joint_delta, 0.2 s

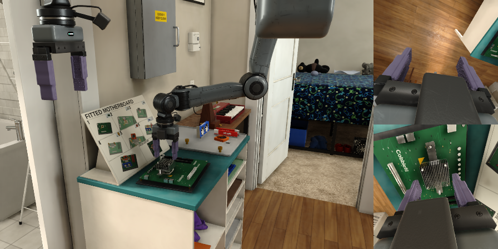R joints 4 1 -18 83 -34 -86 -33, 411 -97 874, 0 0 -100, 100 -9 0, 65. L joints 127 63 -133 105 -77 13 128, 451 419 1219, 0 0 -100, 0 -100 0, 94. Torso joints 629. Base. Camera 65 946 1321, 23 -93 -28, -97 -24 0

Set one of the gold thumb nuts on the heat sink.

R457512542548475496485462 B500500500
